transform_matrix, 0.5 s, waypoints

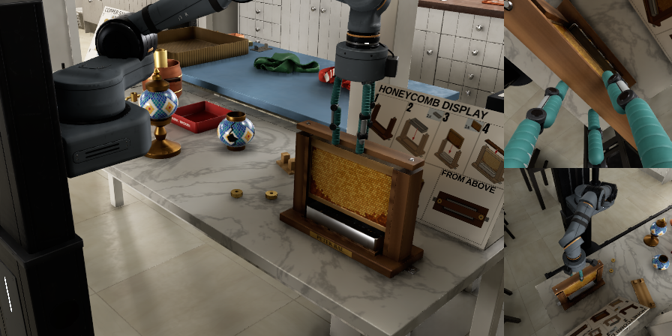R 484 -318 983, 0 0 -100, 100 0 0, 57. Base. Camera -420 -992 1424, 61 67 -42, 74 -67 1
matrix: -0.001 1.000 -0.004 0.484 1.000 0.001 0.004 -0.318 0.004 -0.004 -1.000 0.983; gripper: 0.057
base: 0.000 0.000 0.000

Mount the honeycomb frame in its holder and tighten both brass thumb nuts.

matrix: -0.001 1.000 -0.004 0.484 1.000 0.001 0.003 -0.318 0.003 -0.004 -1.000 0.972; gripper: 0.046
